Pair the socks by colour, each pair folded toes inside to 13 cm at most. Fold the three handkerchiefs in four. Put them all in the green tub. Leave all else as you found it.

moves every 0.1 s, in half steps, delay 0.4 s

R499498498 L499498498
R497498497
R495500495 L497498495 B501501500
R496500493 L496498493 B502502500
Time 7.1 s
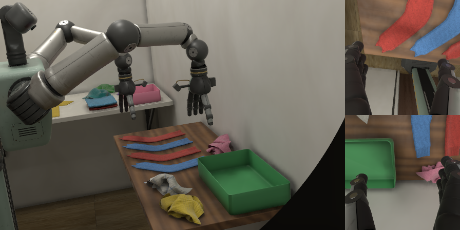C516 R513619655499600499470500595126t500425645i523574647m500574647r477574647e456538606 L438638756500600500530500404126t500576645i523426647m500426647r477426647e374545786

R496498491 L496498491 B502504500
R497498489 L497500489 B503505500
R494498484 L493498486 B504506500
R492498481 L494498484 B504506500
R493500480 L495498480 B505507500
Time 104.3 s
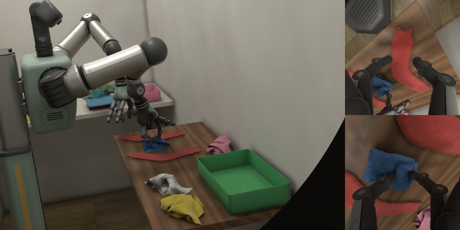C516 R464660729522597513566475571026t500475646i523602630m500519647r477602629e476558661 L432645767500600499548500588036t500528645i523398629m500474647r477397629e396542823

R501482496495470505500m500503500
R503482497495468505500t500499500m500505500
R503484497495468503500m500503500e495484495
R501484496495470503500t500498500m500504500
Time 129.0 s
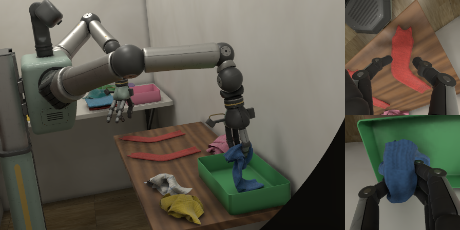C516 R540630596512599494475509596004t500491643i523508646m500513646r477507645e459554593 L432645766500600500548500588036t500528645i523398629m500474647r477397629e396542823

R491450518503496495500
R492454516503498495500i500499500e488480499
R494456517502498494500e487476501
R494456517502498494500e487478501
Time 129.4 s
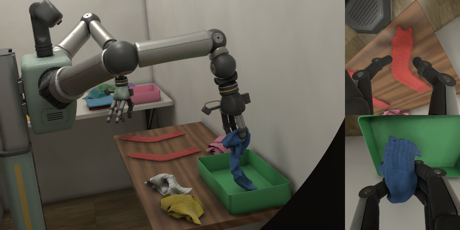C516 R539621599517598497473508596004t500491643i523507645m500513646r477507645e455550589 L432645766500600500548500588036t500528645i523398629m500474647r477397629e396542823

R492460514503498495500e490482499
R493466513503498495500t500503499e490486499
R493472511e493488502
R496478509501498498500e497490505
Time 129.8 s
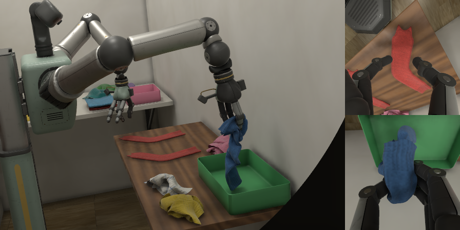C516 R538611603522598499472508596004t500491643i523507645m500513646r477507645e452546588 L432645766500600500548500588036t500528645i523398629m500474647r477397629e396542823

R497488505
hold
hold
hold
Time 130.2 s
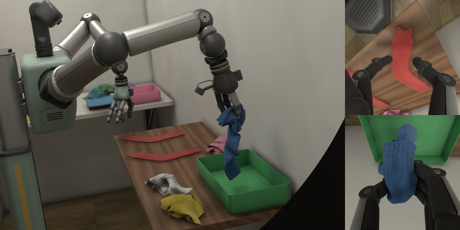C516 R537606605524597500471507595004t500491643i523507645m500513646r477507645e450543588 L432645766500600500548500588036t500528645i523398629m500474647r477397629e396542823

hold
hold
hold
hold
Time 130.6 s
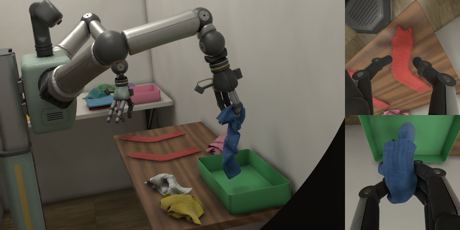C516 R537606605524597500471507595004t500491643i523507645m500513646r477507645e450543588 L432645766500600500548500588036t500528645i523398629m500474647r477397629e396542823

hold
hold
hold
hold
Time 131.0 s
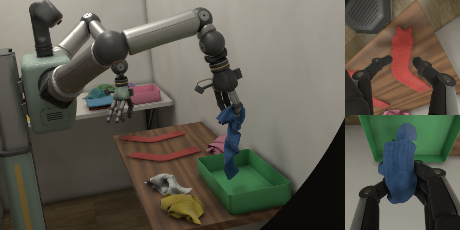C516 R537606605524597500471507595004t500491643i523507645m500513646r477507645e450543588 L432645766500600500548500588036t500528645i523398629m500474647r477397629e396542823

hold
hold
hold
hold
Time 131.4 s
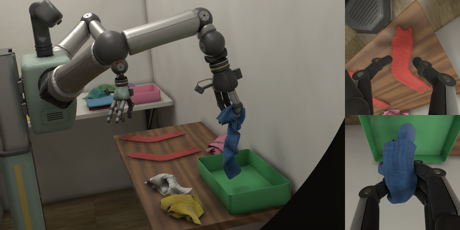C516 R537606605524597500471507595004t500491643i523507645m500513646r477507645e450543588 L432645766500600500548500588036t500528645i523398629m500474647r477397629e396542823

hold
hold
R497494505501500498500
R495492511
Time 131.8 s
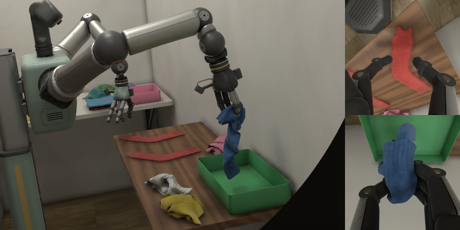C516 R537606605524597500471507595004t500491643i523507645m500513646r477507645e450543588 L432645766500600500548500588036t500528645i523398629m500474647r477397629e396542823

R494490515
R494490517502500501500
R493488519502500499500
R491488518
R491488520e498490506
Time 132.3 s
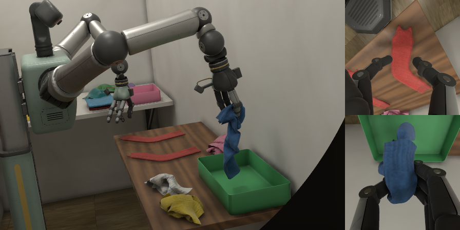C516 R537605606525597501471507595004t500491643i523507645m500513646r477507645e449543588 L432645766500600500548500588036t500528645i523398629m500474647r477397629e396542823

R490488522502500501500e500488508
R491486527e500492508
R491486527502500499500e500492506
R491488529502500499500
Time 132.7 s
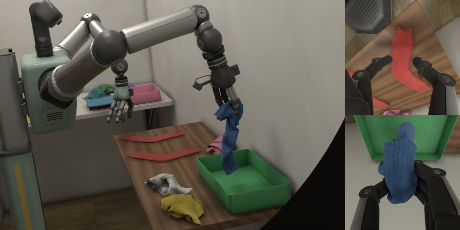C516 R536603610525597502471506596004t500491643i523507645m500513646r477507645e449542588 L432645766500600500548500588036t500528645i523398629m500474647r477397629e396542823

R488488530502500499500
R488488532502500499500
R489488534504500499500
R489490536
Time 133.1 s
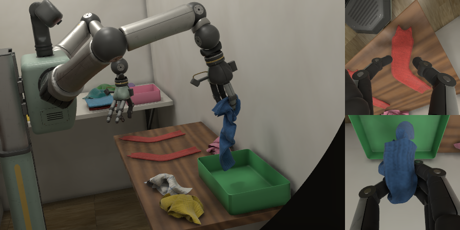C516 R535601615526597503471505596004t500491643i523507645m500513646r477507645e448540588 L432645766500600500548500588036t500528645i523398629m500474647r477397629e396542823

R488494538502498501500
R487494540502498499500
R487496542
R484498545502500501500
